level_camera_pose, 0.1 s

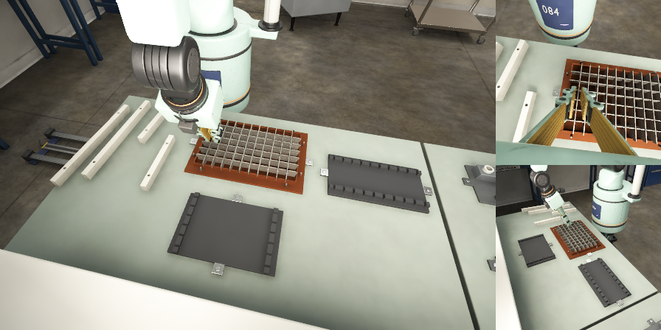R -93 527 515, 9 90 42, 98 0 -21, 13. Camera 581, 2 79 61, 100 -3 0
R477632379509590542598500479013

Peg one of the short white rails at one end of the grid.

R473626377509591542598500479030
